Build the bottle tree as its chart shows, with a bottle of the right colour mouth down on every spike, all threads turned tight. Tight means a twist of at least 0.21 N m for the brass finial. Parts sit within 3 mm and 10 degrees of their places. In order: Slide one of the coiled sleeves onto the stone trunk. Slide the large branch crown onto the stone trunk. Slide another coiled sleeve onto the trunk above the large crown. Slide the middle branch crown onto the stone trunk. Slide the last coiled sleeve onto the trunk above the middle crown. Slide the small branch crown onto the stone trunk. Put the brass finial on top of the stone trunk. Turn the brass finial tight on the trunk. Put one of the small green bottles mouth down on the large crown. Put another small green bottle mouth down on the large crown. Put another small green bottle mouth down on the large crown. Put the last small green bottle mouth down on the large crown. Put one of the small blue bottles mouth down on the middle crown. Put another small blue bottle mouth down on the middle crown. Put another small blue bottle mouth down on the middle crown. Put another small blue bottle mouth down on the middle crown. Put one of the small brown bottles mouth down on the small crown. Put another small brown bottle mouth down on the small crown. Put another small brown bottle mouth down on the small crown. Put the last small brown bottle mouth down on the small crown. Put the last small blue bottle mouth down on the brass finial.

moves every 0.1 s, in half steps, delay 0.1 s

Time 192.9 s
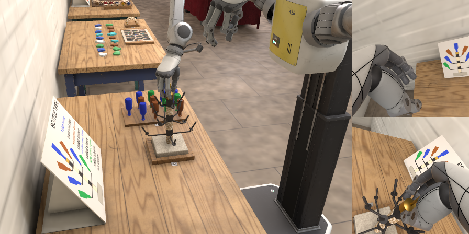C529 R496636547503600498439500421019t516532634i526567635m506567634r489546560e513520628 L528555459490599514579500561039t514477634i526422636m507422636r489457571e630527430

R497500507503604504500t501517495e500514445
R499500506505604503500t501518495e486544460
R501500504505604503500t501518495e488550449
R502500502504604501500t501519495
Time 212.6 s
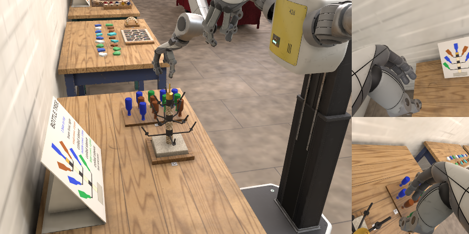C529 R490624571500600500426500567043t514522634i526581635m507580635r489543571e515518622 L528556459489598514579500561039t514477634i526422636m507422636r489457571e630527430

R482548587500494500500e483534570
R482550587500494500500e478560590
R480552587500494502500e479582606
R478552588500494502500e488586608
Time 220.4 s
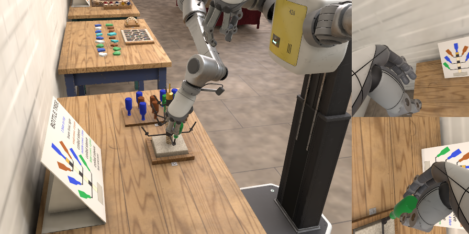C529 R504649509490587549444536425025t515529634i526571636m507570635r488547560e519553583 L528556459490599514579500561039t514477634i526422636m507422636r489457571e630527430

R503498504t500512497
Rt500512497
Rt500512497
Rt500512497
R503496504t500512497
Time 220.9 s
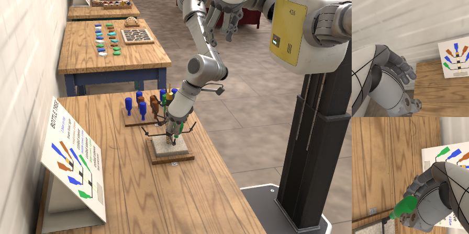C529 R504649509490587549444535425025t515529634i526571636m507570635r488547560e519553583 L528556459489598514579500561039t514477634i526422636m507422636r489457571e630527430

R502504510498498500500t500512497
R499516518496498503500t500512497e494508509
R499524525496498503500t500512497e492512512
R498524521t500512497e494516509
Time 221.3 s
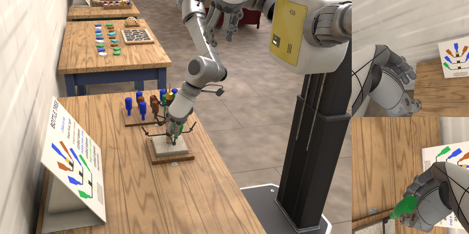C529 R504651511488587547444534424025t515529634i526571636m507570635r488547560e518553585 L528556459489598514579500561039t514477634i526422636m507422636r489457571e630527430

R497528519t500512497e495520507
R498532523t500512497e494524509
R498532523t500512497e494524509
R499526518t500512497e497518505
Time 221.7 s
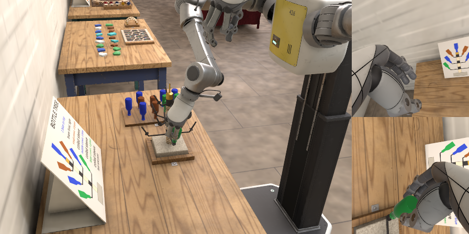C529 R503658516488587547444533424025t515529634i526571636m507570635r488547560e516556587 L528556459489598514579500561039t514477634i526422636m507422636r489457571e630527430

R500516512t500512497
Rt500511497
Rt500511497
Rt500511497
R501498504t500512497
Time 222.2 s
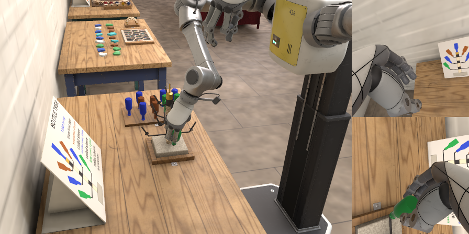C529 R503661517488587547444533424025t515529634i526571636m507570635r488547560e515559588 L528556459489598514579500561039t514477634i526422636m507422636r489457571e630527430

Rt500511497
Rt500511498
R501500504t500511498
Rt500511498
Rt500512497
Rt500512497
Rt500511497
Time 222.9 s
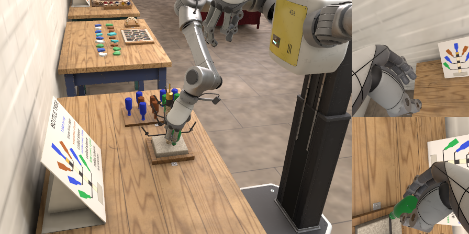C529 R503662517488587547444533424025t515529634i526571636m507570635r488547560e515559588 L528556459489598514579500561039t514477634i526422636m507422636r489457571e630527430

Rt500508499i500495499m500496499
R501498504t500503500i500498500m500499500
Rt500499500i500501500m500501500
hold
R502496502i499501500m500501500
R504488497t500499500i500501500m500501500
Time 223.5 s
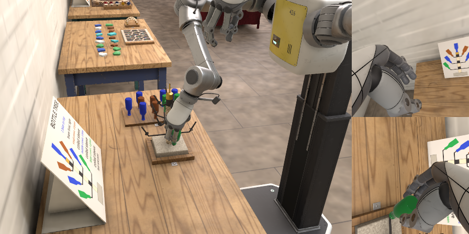C529 R503661518488587547444533424028t515527634i526572636m507571635r488547560e515559588 L528556459489598514579500561039t514477634i526422636m507422636r489457571e630527430

R506474491i500501500m500501500
R512444486498500498500t499495500i500506500m500505500r500499501
R516418489496500499500t499493500i500508500m500509500r500498505
R523408514492500500500r500499506e493432530
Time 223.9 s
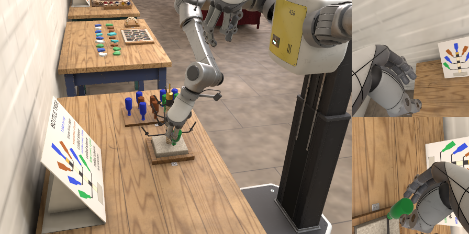C529 R504655515488588546445533424032t514525634i526574636m507573635r488546561e515555588 L528556459489598514579500561039t514477634i526422636m507422636r489457571e630527430

R528412542489500498500t500498500i500503499r501499506
R531420565489500496500r501499505
R530432582489500496500r500498504
R525446591491500496500r500499503
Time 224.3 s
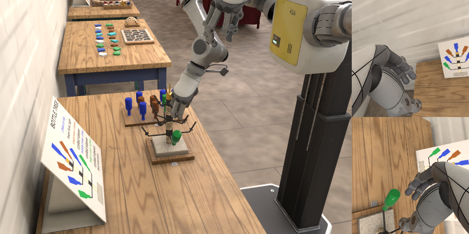C529 R509637522489591539445527421044t514520634i526581635m507581636r489544568e512540600 L528556459489598514579500561039t514477634i526422636m507422636r489457571e630527430

R520456596491502496500e489464602
R513468603491502496500e490474612
R508478608491500494500e494488621
R502492609491500494500e499504626
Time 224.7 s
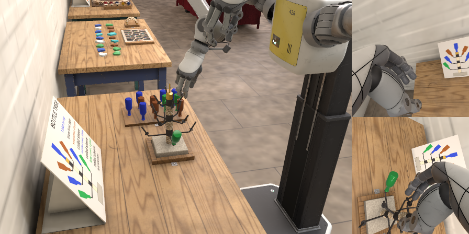C529 R513627542491594531445521419044t514521634i526581635m507581636r489543571e509532624 L528556459489598514579500561039t514477634i526422636m507422636r489457571e630527430

R494504611491500496500e506516631
R486516610491500496500e514524630
R479524606491500496500
R474534602489500496500
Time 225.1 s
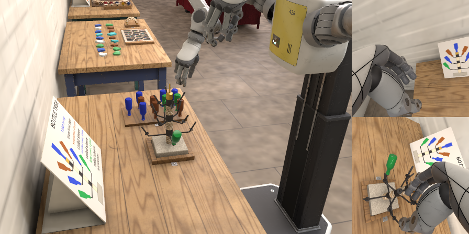C529 R512627565493597523446516417044t514521634i526581635m507581636r489543571e510535654 L528555459489598514579500561039t514477634i526422636m507422636r489457571e630527430

R472542599489500496500
R468548591489500498500
R468554587489500498500e543538588
R467560584489500498500
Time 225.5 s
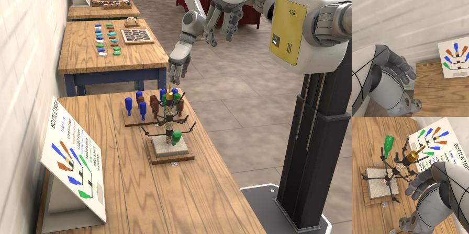C529 R505636586496599515447511416044t514521634i526581635m507581636r489543571e518545680 L528555459489598514579500561039t514477634i526422636m507422636r489457571e630527430

R466564580489502496500
R468570577489502496500
R471572575489500498500
R477574572489500498500
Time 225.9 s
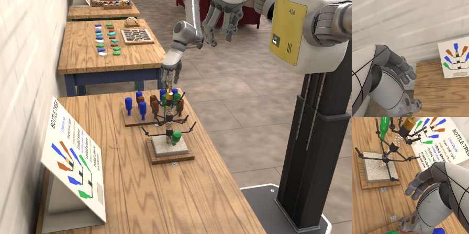C529 R497650603498600507447505415044t514521634i526581635m507581636r489543571e527554696 L528556459489598514579500561039t514477634i526422636m507422636r489457571e630527430

R482570566489500498500
R492544542
hold
hold
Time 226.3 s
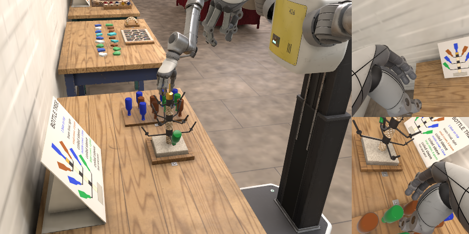C529 R493664615500600501447501415044t514521634i526581635m507581636r489543571e534563703 L528555459489598514579500561039t514477634i526422636m507422636r489457571e630527430

hold
hold
hold
R502498500
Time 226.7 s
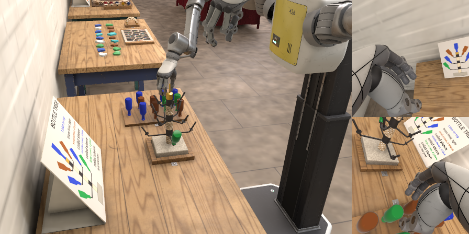C529 R493664616500600501447501415044t514521634i526581635m507581636r489543571e534563704 L528556459489598514579500561039t514477634i526422636m507422636r489457571e630527430

R502498498498500500500
hold
R502500500
hold
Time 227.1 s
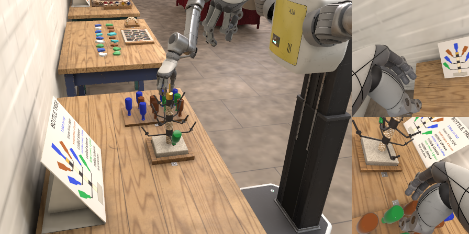C529 R493664615500600500447500415044t514521634i526581635m507581636r489543571e534564704 L528555459489599514579500561039t514477634i526422636m507422636r489457571e630527430

R502498500
R502520500
R502562498
R502578500t501503500i500497500m500496500
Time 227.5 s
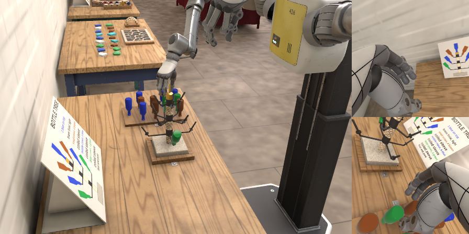C529 R493665615500600500447500415044t514521634i526581635m507581636r489543571e534566703 L528555459489599514579500561039t514477634i526422636m507422636r489457571e630527430

R502560500t501505500i500496500m500495500
R502534502i500496500m500495500
R502512502t501504500i500496500m500495500
Rt501504500i500496500m500495500
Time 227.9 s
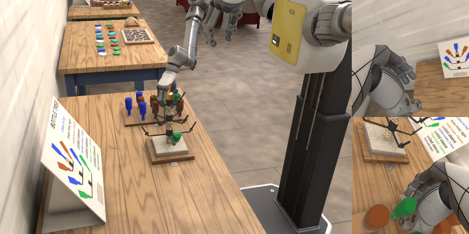C529 R493679615500600500447500415037t514524634i526578635m507577636r489543571e534577702 L528556459490599514579500561039t514477634i526422636m507422636r489457571e630527430

Ri500496500m500495500
Rt501504500i500496500m500494500
Rt500499500i500496500m500499499
Ri500496500m500500499
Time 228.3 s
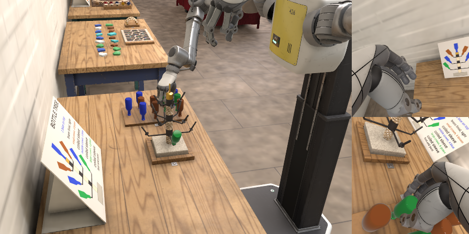C529 R493679615500600500447500415028t515527634i526572635m507571636r489543571e534578702 L528555459489598514579500561039t514477634i526422636m507422636r489457571e630527430

Ri500496500
Rt501506499i499500500m500497500
Rt501510498i499500499m500496499r500500497
Rt501508499
